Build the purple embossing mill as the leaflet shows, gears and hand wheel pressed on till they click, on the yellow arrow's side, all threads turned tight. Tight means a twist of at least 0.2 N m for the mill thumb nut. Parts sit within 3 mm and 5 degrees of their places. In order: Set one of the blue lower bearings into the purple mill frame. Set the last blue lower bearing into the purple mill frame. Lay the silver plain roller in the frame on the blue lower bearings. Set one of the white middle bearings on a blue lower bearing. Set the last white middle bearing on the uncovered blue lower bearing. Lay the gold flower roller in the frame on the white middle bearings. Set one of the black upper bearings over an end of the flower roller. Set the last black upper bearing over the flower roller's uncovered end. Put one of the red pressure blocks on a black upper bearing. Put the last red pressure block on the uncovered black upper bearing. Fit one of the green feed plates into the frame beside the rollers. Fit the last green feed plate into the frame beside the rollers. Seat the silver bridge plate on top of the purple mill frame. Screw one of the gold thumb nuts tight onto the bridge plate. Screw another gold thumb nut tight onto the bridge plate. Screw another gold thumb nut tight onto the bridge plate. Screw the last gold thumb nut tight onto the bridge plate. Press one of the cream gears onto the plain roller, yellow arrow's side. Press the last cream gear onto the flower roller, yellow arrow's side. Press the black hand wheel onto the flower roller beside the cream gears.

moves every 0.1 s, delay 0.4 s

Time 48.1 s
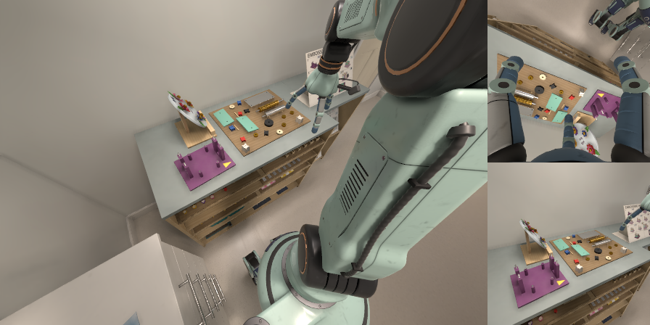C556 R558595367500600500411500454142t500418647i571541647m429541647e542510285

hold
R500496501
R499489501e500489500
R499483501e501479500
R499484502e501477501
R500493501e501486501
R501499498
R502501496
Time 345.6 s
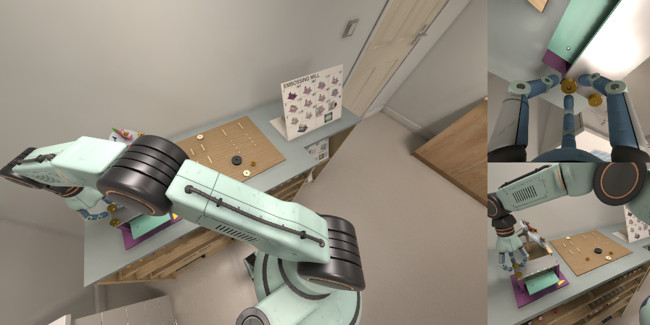C556 R380644300501600499567499426036t500474646i523513646m478513646e461558282

hold
hold
hold
hold
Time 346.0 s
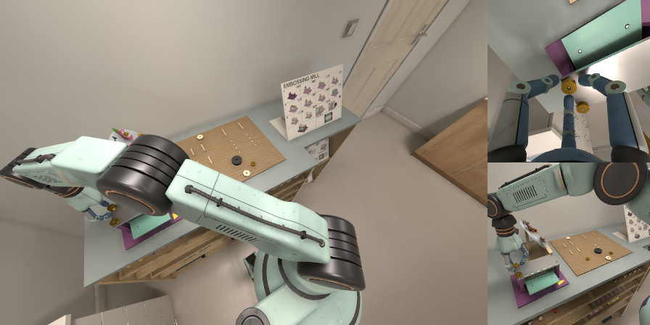C556 R380644300501600499590499457036t500474646i523513646m478513646e461558282

Rt500505500i497498500m503498500
hold
Rt500505500i497498500m503498500
Rt500505500i496498500m503498500
Rt500505500m503498500
R500500500501504500500t500505500i496498500m503498500
R500500499501523500500t500499500i496498501m504498501
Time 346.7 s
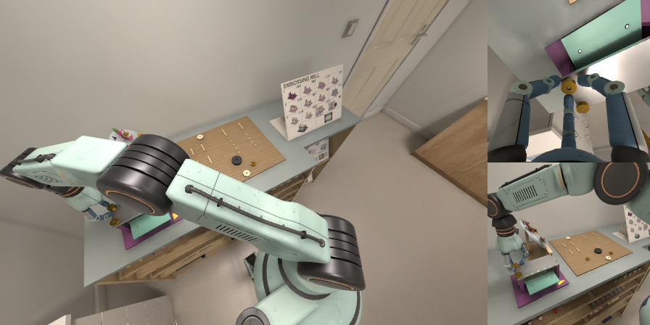C556 R380644300501600499590499457030t500478646i521512646m480512646e461558282

R500500499500543500500t500502499i499500500m501500500
R500501500499553500500t500508497i493496496m506496497
R500501501500554500500t500514494i486493492m512493492
R500500500500554500500t500516492i483491490m516491490
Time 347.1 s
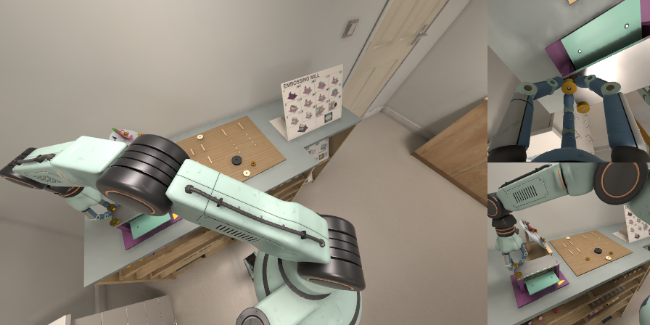C556 R380644300501600500589499454023t500482647i518510646m483510646e462558282

R501499499500554500500
R501499499499554500500t500514493m514492492
R501499499499554500500
R500499499500554499500
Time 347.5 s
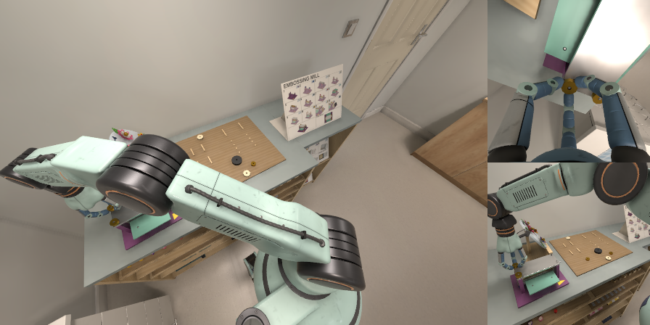C556 R380644300501600500536499407020t500483647i516510646m485509646e462558282

R500499498500555499500
R500499498499554500500
R500499498499554501500
R499499498500554500500
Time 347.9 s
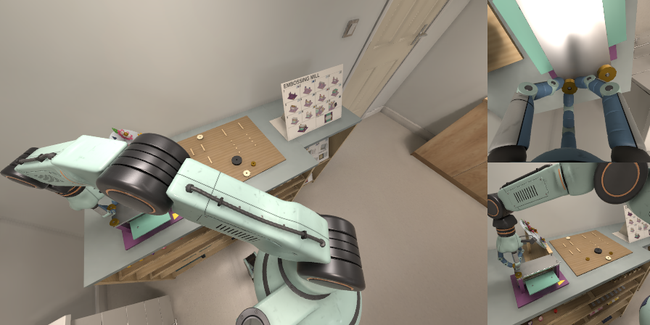C556 R380644300500600499456499410019t500483646i516510646m485508645e462557282

R499499498500554500500
R499499498500555500500
R499499498500554500500i485489491m515494493
R498499499500554501500
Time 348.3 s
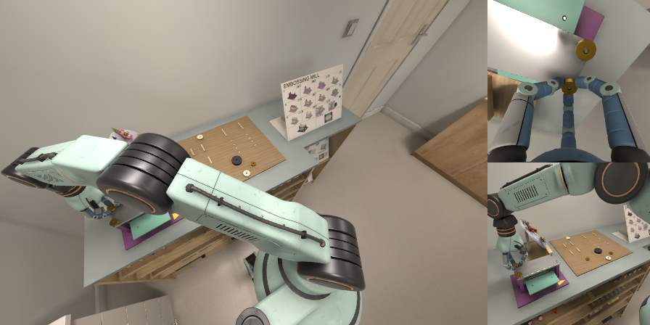C556 R380644300500600499404500472019t500483646i516510646m485508645e462557282

R498499499500554501500
R498499499500555500500
R498499499500555500500
R498499500500555501500
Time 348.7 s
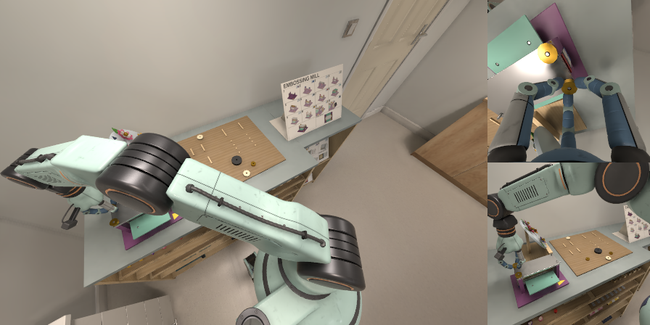C556 R380644300500600500415500553019t500483646i516510646m485508645e462557282

R498499500500554501500
R498499500500554500500
R499499500500555500500
R499499501500554500500
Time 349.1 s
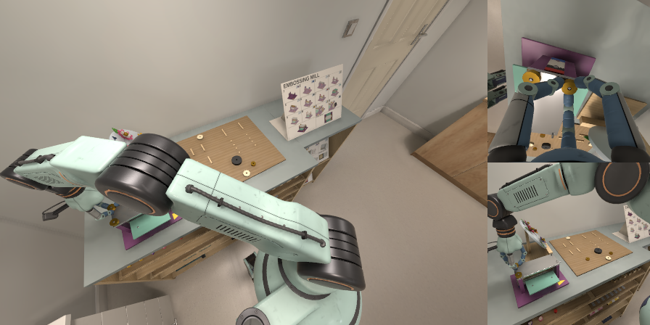C556 R380644300500600500481500598019t500483646i516509646m485508646e462557282

R499499501500554500500
R499499501501554500500
R500499501501551500500
R500499501500531500500
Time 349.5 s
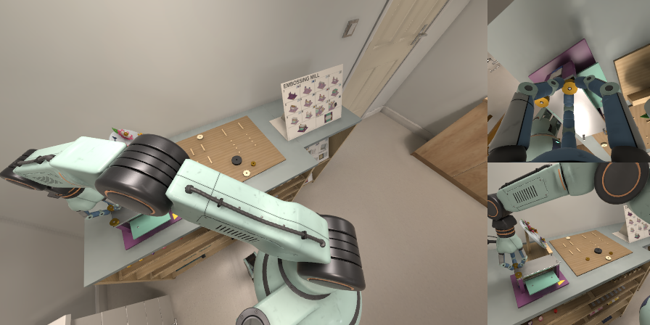C556 R380644300500600500560500580019t500484646i516509646m485509646e462557282

R500499501500511500500
Ri483489490m514493492
hold
Rt500511495i487492493m511494495
